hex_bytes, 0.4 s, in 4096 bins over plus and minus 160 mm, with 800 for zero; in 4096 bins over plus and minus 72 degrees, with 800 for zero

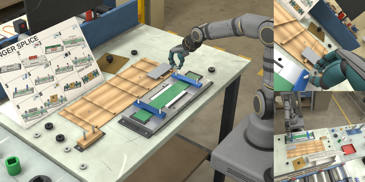R 145 870 1397, -1 100 1, -69 -1 73, 17, tips 13 24 104, 20 54 105, 6 53 106. Base. Camera 953, -1 58 81, 100 2 0

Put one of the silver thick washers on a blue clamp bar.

8087F8824800800800F70800800800800800800800800800800800800
